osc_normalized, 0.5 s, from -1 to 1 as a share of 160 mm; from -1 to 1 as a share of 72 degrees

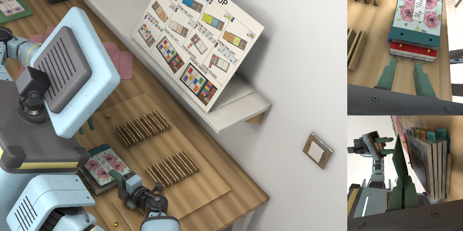R 333 -92 82, -18 97 -15, 0 -16 -99, 2. L 348 122 88, 0 -70 -71, -100 1 -2, 32. Base. Camera -156 -919 1380, 45 53 -72, 82 -56 10

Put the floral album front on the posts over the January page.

[-0.027, 0.122, -0.051, -0.001, 0.000, -0.007, 1.00, 0.479, 0.310, -0.126, 0.361, -0.097, -0.217, 0.41, 0.000, 0.000, 0.000]
